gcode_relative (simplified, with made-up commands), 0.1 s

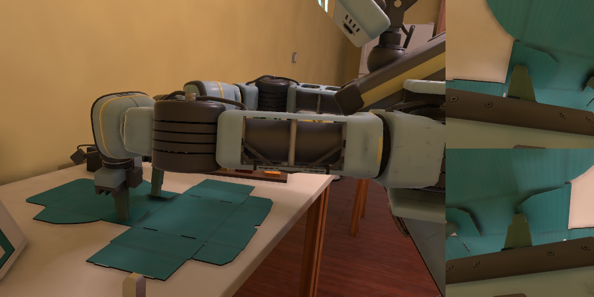R 636 -42 805, 0 18 -98, -1 -98 -18, 0. L 636 112 797, 0 -18 -98, -1 -98 18, 0. Base. Camera 197 850 1135, 28 -94 -21, -95 -30 6

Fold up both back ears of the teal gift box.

T1 G91 G1 X0.0 Y0.0 Z4.0
T2 G91 G1 X0.4 Y0.7 Z3.0 A0.0 B0.0 C0.0 S0.5
